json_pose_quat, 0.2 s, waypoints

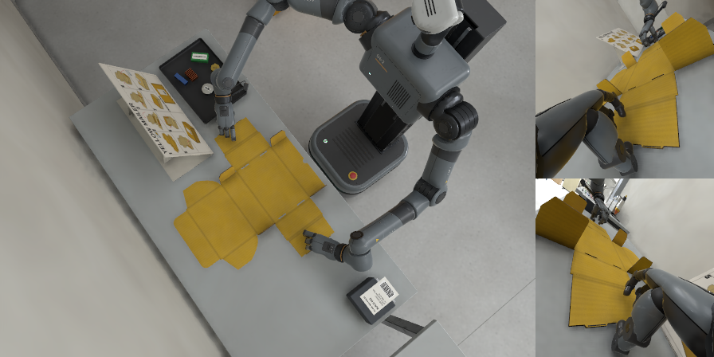R 600 -271 8, 15 22 -96, 52 81 27, 28, tips 16 15 108, 27 76 109, 6 44 75, -13 40 67. L 593 264 9, 17 -21 -96, -53 80 -27, 28, tips 16 -16 108, 27 -76 109, 6 -44 74, -13 -40 66. Base. Camera 792 248 1511, -13 -18 -97, -81 58 0
{"right": {"position": [0.600, -0.271, 0.008], "rotation": [0.042, 0.280, 0.950, 0.129], "gripper": 0.028, "thumb": [0.016, 0.015, 0.108], "index": [0.027, 0.076, 0.109], "middle": [0.006, 0.044, 0.075], "ring": [-0.013, 0.040, 0.067]}, "left": {"position": [0.593, 0.264, 0.009], "rotation": [0.050, -0.288, 0.948, -0.127], "gripper": 0.028, "thumb": [0.016, -0.016, 0.108], "index": [0.027, -0.076, 0.109], "middle": [0.006, -0.044, 0.074], "ring": [-0.013, -0.040, 0.066]}, "base": [0.000, 0.000, 0.000]}

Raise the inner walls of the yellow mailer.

{"right": {"position": [0.599, -0.265, 0.016], "rotation": [0.041, 0.277, 0.951, 0.130], "gripper": 0.027, "thumb": [0.019, 0.017, 0.107], "index": [0.027, 0.075, 0.109], "ring": [-0.013, 0.040, 0.066]}, "left": {"position": [0.593, 0.257, 0.019], "rotation": [0.049, -0.285, 0.948, -0.133], "gripper": 0.027, "thumb": [0.018, -0.017, 0.108], "index": [0.026, -0.076, 0.109], "middle": [0.006, -0.044, 0.075]}}
